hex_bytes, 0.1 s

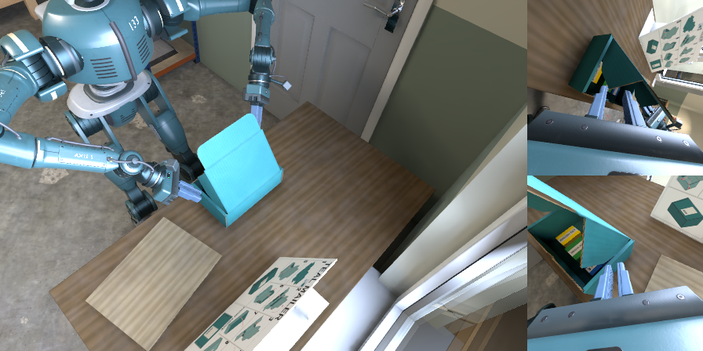R -145 878 528, 75 67 -1, 10 -13 -99, 10. L 18 826 749, -6 66 -75, -28 -73 -62, 28. Base. Camera 986, 4 82 57, 100 -5 0

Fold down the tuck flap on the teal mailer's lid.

80B80B8078437DE7C8E208108067F37E17C17C4BDB800800800
